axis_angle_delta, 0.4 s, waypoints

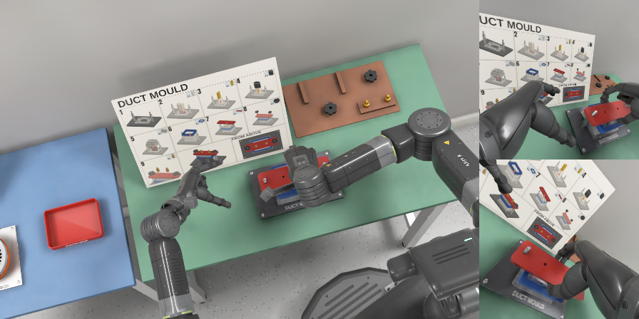R 456 -10 104, 1 -2 -100, 94 -35 2, 53, tips 15 10 125, 24 78 125, 6 77 125, -10 43 56, -22 42 51. L 531 164 142, -26 -70 -67, -94 34 0, 96, tips 15 11 123, 24 -102 125, 6 -105 125, -10 -40 66, -21 -39 59. Base. Camera 27 275 1641, 33 -12 -94, -56 -82 -10

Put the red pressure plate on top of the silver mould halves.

right position: 0.2 -0.7 4.1; rotation: -0.02 0.19 0.98 1.4; gripper: 6.8; thumb: 0.0 -0.4 0.0; index: 0.0 0.8 0.0; middle: 0.0 1.0 0.1; ring: 0.0 -0.2 0.6; little: 0.1 -0.2 0.6
left position: 0.0 0.0 0.0; gripper: 9.6; thumb: 0.0 0.0 0.1; index: -0.1 -0.1 -0.1; ring: 0.0 0.0 0.0; little: 0.0 0.0 0.0
base: 0.0 0.0 0.0
